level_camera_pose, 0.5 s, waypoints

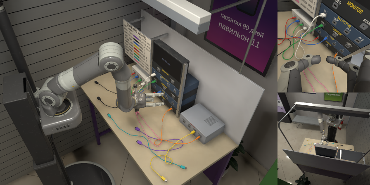R 44 1150 1159, 45 56 69, 89 -31 -33, 14, tips 0 -20 158, 30 125 157, 0 17 160, -30 124 157. Camera 1338, 0 69 73, 100 0 0
R511788540545556569589469467014t500500500i500500500m500500500r500500500

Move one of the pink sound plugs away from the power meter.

R496824546502569572599487510013t500501500
